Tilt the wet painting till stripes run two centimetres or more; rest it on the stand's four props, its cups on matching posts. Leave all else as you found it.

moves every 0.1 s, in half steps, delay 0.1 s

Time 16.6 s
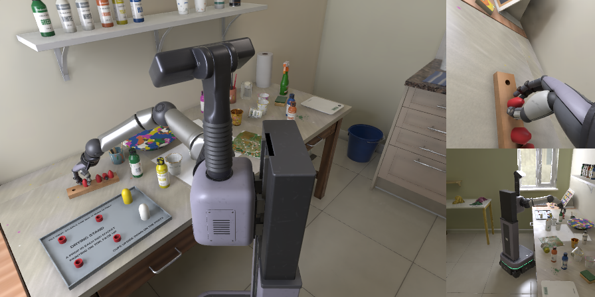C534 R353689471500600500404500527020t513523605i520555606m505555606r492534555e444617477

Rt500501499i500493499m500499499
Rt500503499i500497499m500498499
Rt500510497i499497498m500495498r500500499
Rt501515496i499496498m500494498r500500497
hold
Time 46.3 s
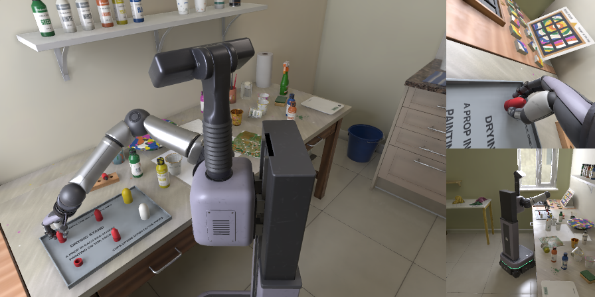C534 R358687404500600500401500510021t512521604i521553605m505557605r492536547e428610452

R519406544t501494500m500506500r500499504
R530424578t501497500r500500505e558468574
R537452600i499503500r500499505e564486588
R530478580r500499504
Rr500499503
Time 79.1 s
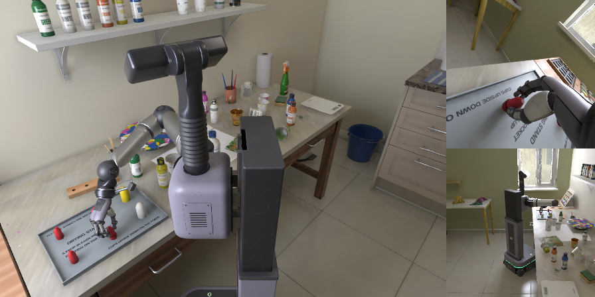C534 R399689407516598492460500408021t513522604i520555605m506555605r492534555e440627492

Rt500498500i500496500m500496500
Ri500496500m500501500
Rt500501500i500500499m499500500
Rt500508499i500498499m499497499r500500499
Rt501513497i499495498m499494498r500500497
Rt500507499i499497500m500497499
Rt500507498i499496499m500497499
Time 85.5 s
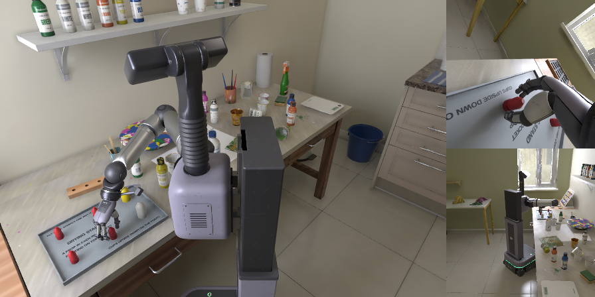C534 R400690407501600500460500409039t513513605i520565605m505565605r492534553e441627493

R500498498
R500496498
R500484498
R502466498
R502444500
R502426502
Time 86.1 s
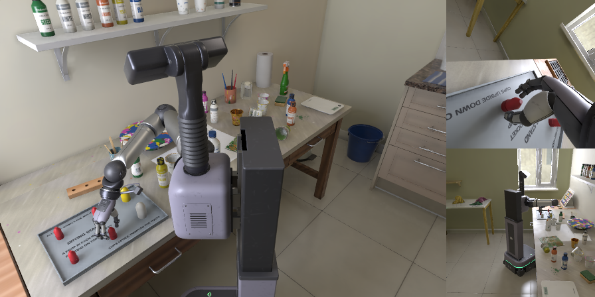C534 R400688407501600500460500408040t513513605i520565605m505565605r492534555e441626493

R509412519
R519408544
R529426573
R536452594
R532476578
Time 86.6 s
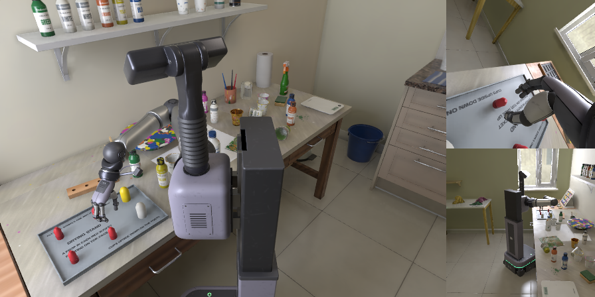C534 R402671413501600500459500409040t513513605i520565605m505565605r492534555e451623497

hold
hold
hold
R500500498
hold
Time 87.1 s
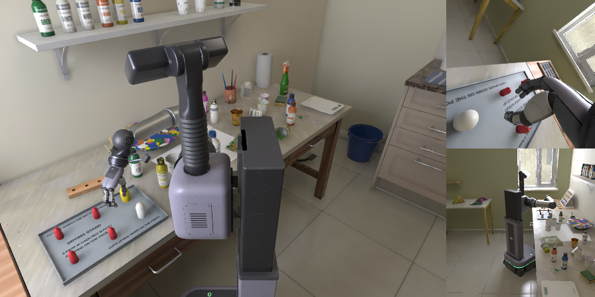C534 R406668423501600500460500408040t513513605i520565605m505565605r492534555e463627500

B499499499
B494496496
B485490491
B475484485
B466478480
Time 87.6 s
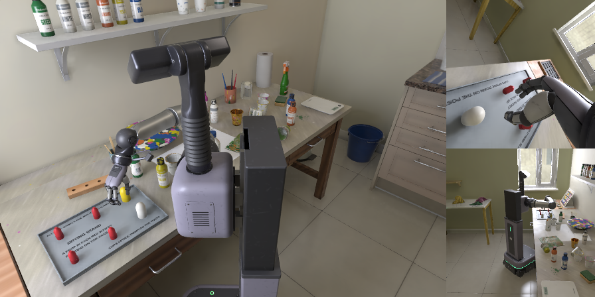C534 R410669426501600500458500409040t513513605i520565605m505565605r492534555e467627502

B459474475
B452470471
B447467468
B443464466
B441463464
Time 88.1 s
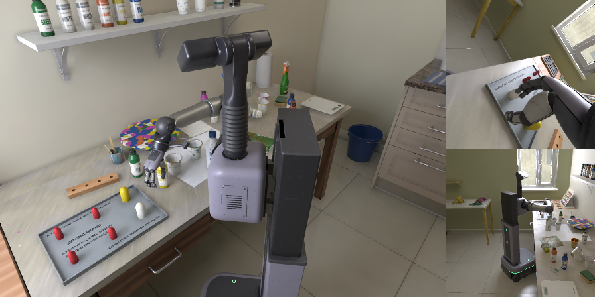C534 R439668448501600500449500414040t513513605i520565605m505565605r492534555e500627517

B441463464
B442463465
B444465466
B447467468
B452470471
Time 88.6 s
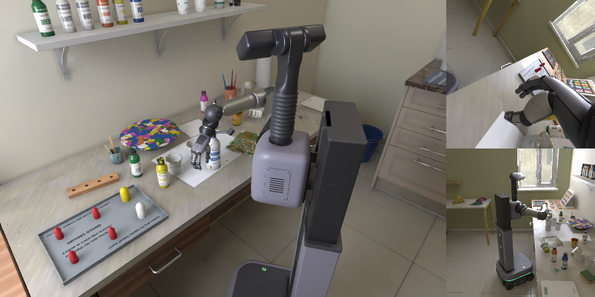C534 R479668472501600499439500421040t513513605i520565605m505565605r492534555e547627532

B459474475
B467479480
B476484485
B485490490
hold
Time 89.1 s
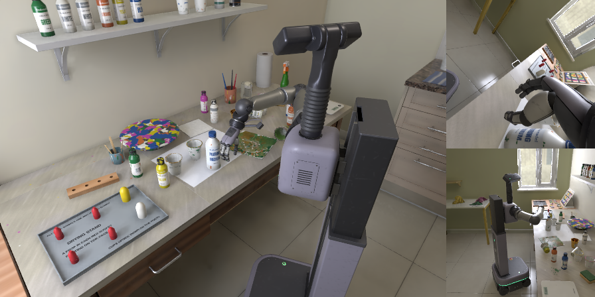C534 R504668483500600499433500426040t513513605i520565605m505565605r492534555e579627539

hold
hold
R500458514494510499500t500492500i500509500m500508500 B499500500
R503418536488520498500t500484500i500517500m500517500
R506402568482530499500t500482500i500518500m500518500
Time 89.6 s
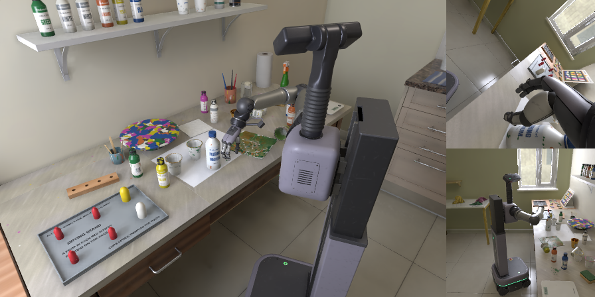C534 R504665485501600498431499428048t513509605i520570606m505569605r492534555e583627539

R506418596479532497500
R506448620479532497500
R508472632481530497500m500502500
R508488638484528498500
R509496640484526498500
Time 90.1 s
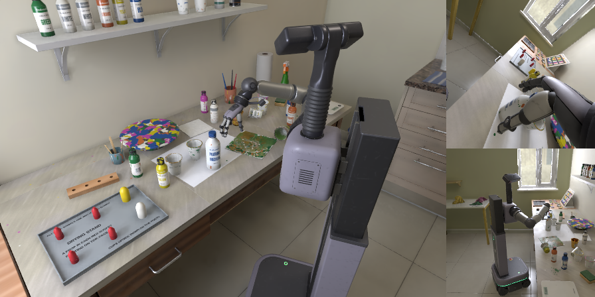C534 R506652506501599483416491446079t512494604i520585605m506585605r492534555e593631536

R509500640484526498500
R509500640483526496500
R509500640485526496500
R511500640485526496500
R515500639484528498500
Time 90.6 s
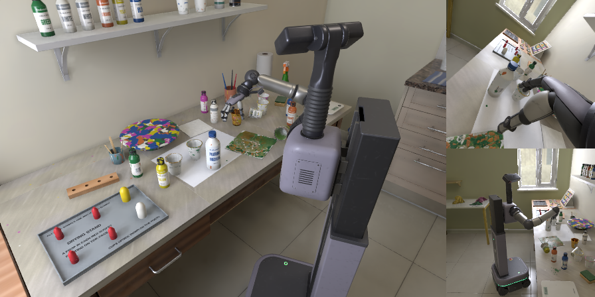C534 R508652535498596471408487464079t513494604i520585605m506585606r492534555e596634535

R522500636484528498500
R532500635481530497500
R542500631481532497500
R557500625479534497500
R574500616479536497500
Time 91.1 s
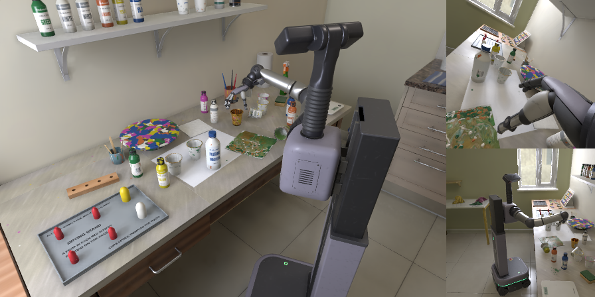C534 R514652564492591459402485486079t513494604i520585605m506585606r492534555e592631537

R597500597477538495500
R614500574477538495500
R630500541479536497500
R636500514479534497500
R638500492481530497500e583548461
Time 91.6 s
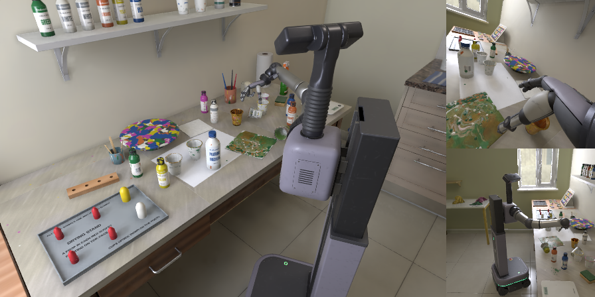C534 R535652581481584449402487514079t513494604i520585605m506585606r492534555e594632536

R638500477483528496500
R637506471483526496500
R635514470481528497500
R627538471479530497500
R614564475479532497500
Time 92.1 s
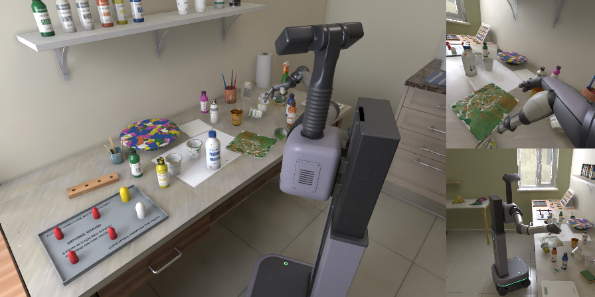C534 R566654576470576442408493538079t513494604i520585605m506585606r492534555e614644524

R586594481479532497500
R556608486481530497500
R529584492486520498500
R509548495
hold
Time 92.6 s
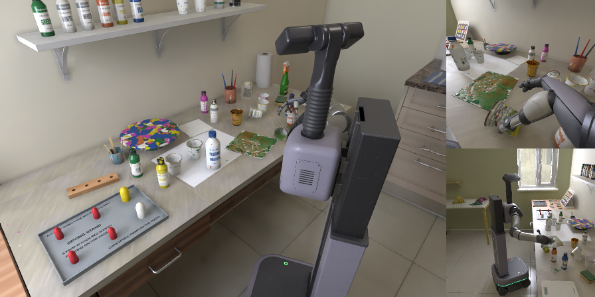C534 R578671573461570440416500554079t513494604i520585605m506585606r492534555e621651515

R498502498
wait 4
R496498501
hold
R496498501
hold
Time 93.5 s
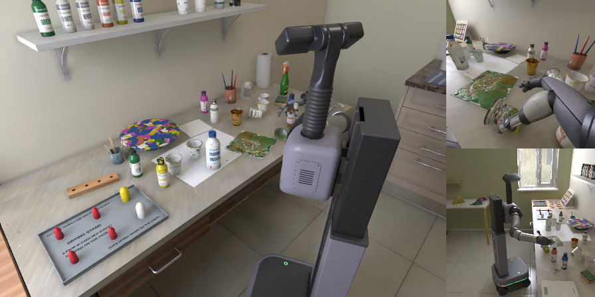C534 R578672573460569440416500555079t513494604i520585605m506585606r492534555e621651515

hold
R493520495e496514499
R489542494e495522495
R486560490e495528493
R488564490500498500500
R491558491
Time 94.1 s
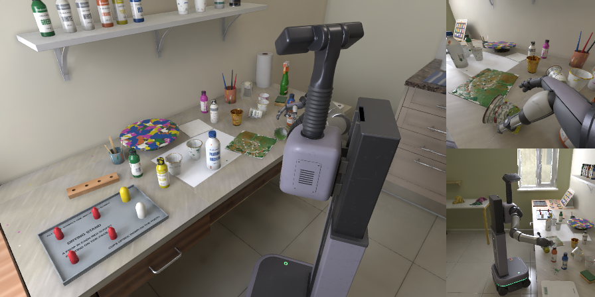C534 R577677573460569440416500555079t513494604i520585605m506585606r492534555e621654514

R493552495
R495546497
R498542498
R500528498
hold
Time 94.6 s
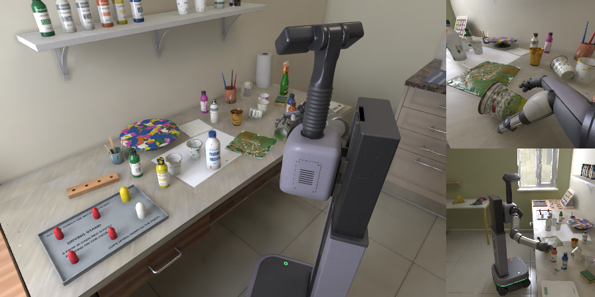C534 R576688572461569439416500554079t513494604i520585605m506585606r492534555e620657513

R498504498
Rt500504500i500496500m500496500
Rt500512500i500488500m500489500
Ri500489500m500489500
Rt500510500i500489500m500488500
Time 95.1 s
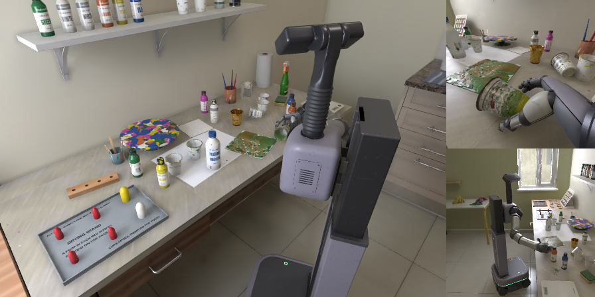C534 R576690572461569439416500554069t513499605i520579606m506581606r492534555e620658513

Rt500510500i500491500m500489500
Rt500504500i499498500m500498500
Rt501508500i499498500m500500499r500500498
hold
Ri500495499m500497499r500500497
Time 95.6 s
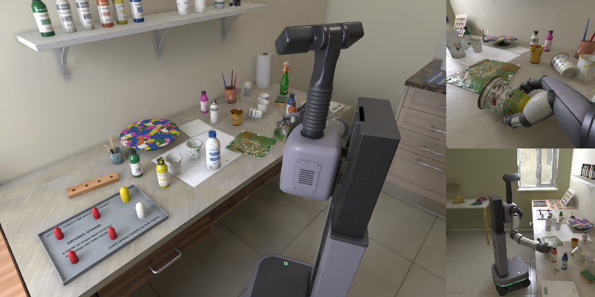C534 R576690572461569439416500554052t513507605i520572606m506571605r492534555e620658513

Ri500494500
Rr500500498
Rt500507499r500500498
hold
Rr500500498
